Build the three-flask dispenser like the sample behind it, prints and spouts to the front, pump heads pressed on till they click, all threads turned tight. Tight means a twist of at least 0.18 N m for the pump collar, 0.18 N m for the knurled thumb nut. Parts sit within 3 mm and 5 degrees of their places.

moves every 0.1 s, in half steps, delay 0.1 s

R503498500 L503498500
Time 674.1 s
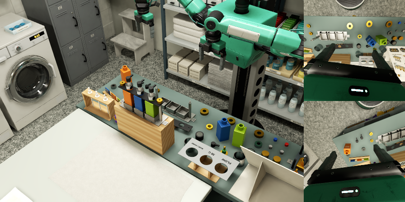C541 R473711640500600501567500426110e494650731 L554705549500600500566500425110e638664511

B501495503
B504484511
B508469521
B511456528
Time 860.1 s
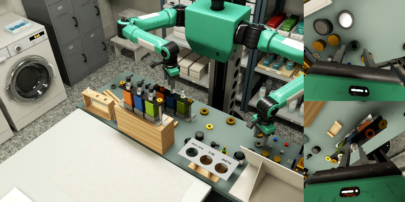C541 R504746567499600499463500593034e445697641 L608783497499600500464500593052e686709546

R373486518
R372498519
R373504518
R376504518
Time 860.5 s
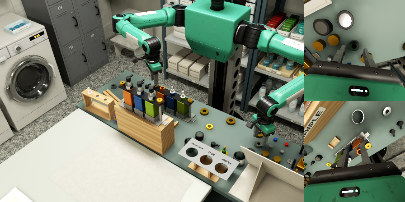C541 R481744569500600499463500593034e438698652 L608783497500600500464500593052e686709546

R373504518
R372504519
R371504517
R373504518
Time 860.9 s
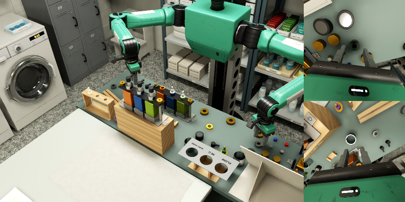C541 R451745573500600500463500593034e432701665 L608783497499600500464500593052e686709546

R373504518
R372504519
R372504519
R373506518
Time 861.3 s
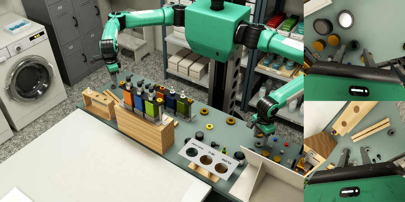C541 R427746576500600500463500593034e430702669 L608783497500600500464500593052e686709546

R381506517
R391508515
R411514513
R434520510
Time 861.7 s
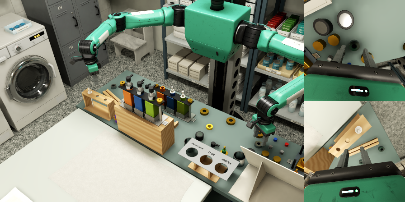C541 R401748579501600500463500593034e430703667 L608783497500600500464500593052e686709546

R463522506
R482518503
R495510503
R500502503
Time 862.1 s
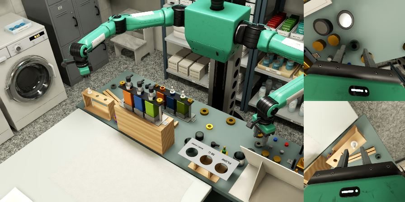C541 R391752580500600500463500593034e431705665 L608783497500600500464500593052e686709546

hold
hold
hold
R502508503
R504520502
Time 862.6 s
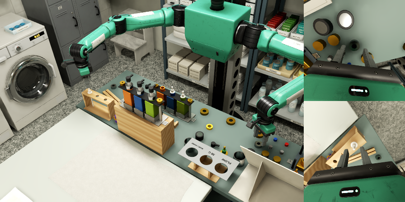C541 R391753580500600500463500593034e431706665 L608783497500600500464500593052e686709546

R502532503
R501536502
R502534503e501510494
R502526503
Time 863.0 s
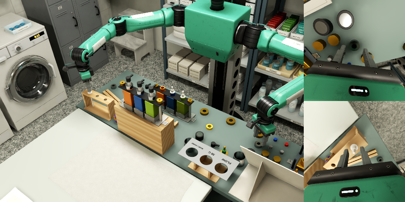C541 R392760580500600500463500593034e431709665 L608783497500600500464500593052e686709546

R501516502
R501510502
hold
hold
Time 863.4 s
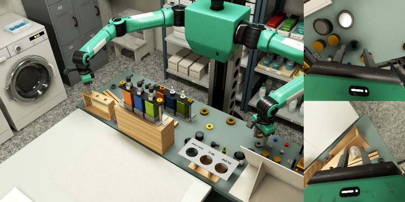C541 R392763580500600500463500593034e431710665 L608783497500600500464500593052e686709546

R501498504498500501476
hold
hold
R501500502500500500496
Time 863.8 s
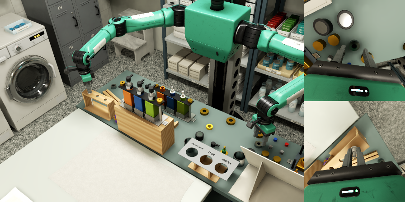C541 R392763580499600499463500593013e430710666 L608783497500600500464500593052e686709546

hold
R501498502500500500496
hold
hold
R501486504
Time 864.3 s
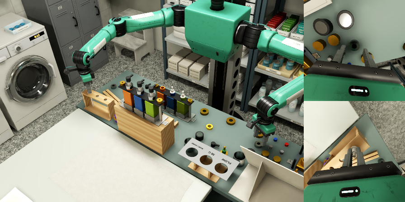C541 R392763580499600500463500593013e431710666 L608783497500600500464500593052e686709546

R501472504
R501458502
R501448502
R502432503
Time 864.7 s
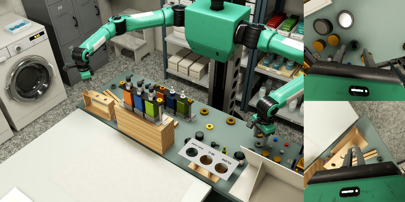C541 R392757580499600499463500593013e431707666 L608783497500600500464500593052e686709546

R502414503
R508396504
R522392504
R562416501
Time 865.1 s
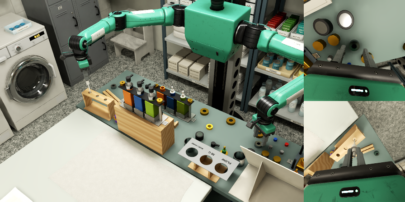C541 R393738580500600499463501593013e432700665 L608783497500600500464500593052e686709546

R602454500
R622480500
R626488500
R628492499
